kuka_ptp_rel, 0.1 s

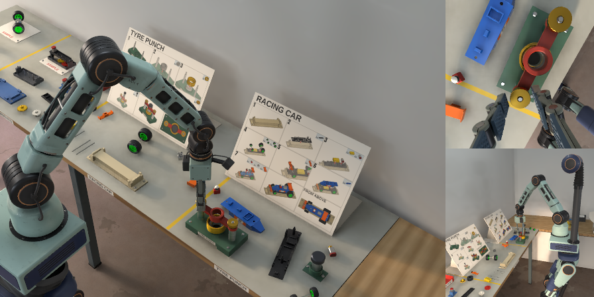R joints 25 34 -4 111 3 36 22, 435 -218 110, 0 0 -100, -80 -60 0, 41. Torso joints 397. Base. Camera -517 -988 1414, 60 44 -67, 60 -80 2

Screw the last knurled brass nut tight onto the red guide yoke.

PTP_REL {A1 1.93, A2 0.01, A3 2.57, A4 0.06, A5 -2.89, A6 -0.05, A7 -9.20}
